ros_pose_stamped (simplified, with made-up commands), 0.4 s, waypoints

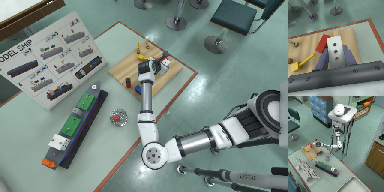R 624 -260 944, -22 -73 -65, -96 30 0, 38. Base. Camera 556 268 1625, 13 -40 -91, -92 -38 3
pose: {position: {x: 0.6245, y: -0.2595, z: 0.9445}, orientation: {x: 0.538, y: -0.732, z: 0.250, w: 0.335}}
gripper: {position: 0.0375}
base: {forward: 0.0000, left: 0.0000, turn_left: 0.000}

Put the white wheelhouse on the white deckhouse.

pose: {position: {x: 0.6472, y: -0.2190, z: 1.0589}, orientation: {x: 0.588, y: -0.691, z: 0.273, w: 0.321}}
gripper: {position: 0.0261}
base: {forward: 0.0001, left: 0.0000, turn_left: 0.000}
